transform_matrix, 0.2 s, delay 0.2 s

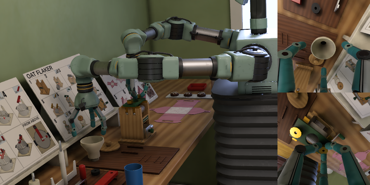R 540 5 181, 0 0 -100, 1 -100 0, 16, tips 0 -14 145, 11 6 145, -19 11 145. L 645 305 134, 0 0 -100, 76 65 0, 106, tips 0 62 147, 53 -31 147, -52 -30 147. Base. Camera 17 1798 670, 27 -93 -25, -96 -25 -9
right matrix: 1.000 0.009 0.003 0.540 0.009 -1.000 0.000 0.005 0.003 0.000 -1.000 0.181; gripper: 0.016; thumb: 0.000 -0.014 0.145; index: 0.011 0.006 0.145; middle: -0.019 0.011 0.145
left matrix: -0.650 0.760 0.000 0.645 0.760 0.650 -0.004 0.305 -0.003 -0.002 -1.000 0.134; gripper: 0.106; thumb: 0.000 0.062 0.147; index: 0.053 -0.031 0.147; middle: -0.052 -0.030 0.147
base: 0.000 0.000 0.000

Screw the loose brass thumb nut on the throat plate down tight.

right matrix: 1.000 -0.025 0.003 0.534 -0.025 -1.000 -0.001 0.005 0.003 0.001 -1.000 0.182; gripper: 0.015; thumb: 0.000 -0.016 0.145; index: 0.012 0.006 0.145; middle: -0.020 0.012 0.145
left matrix: -0.650 0.760 0.000 0.644 0.760 0.650 -0.003 0.305 -0.003 -0.002 -1.000 0.134; middle: -0.053 -0.030 0.147
